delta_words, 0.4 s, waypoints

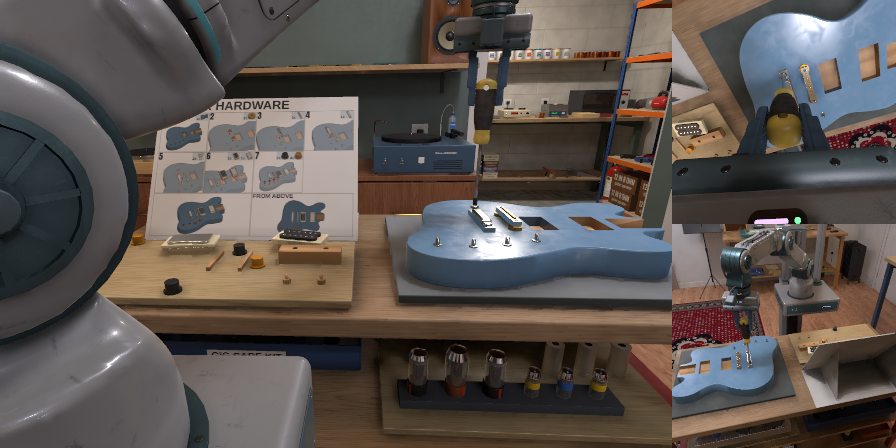R 247 14 694, 0 100 -1, 95 0 -32, 31. Camera 1134, -1 31 95, 100 2 0

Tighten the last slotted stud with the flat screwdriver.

R right 2 down 2 near 3 cw 48 close 9
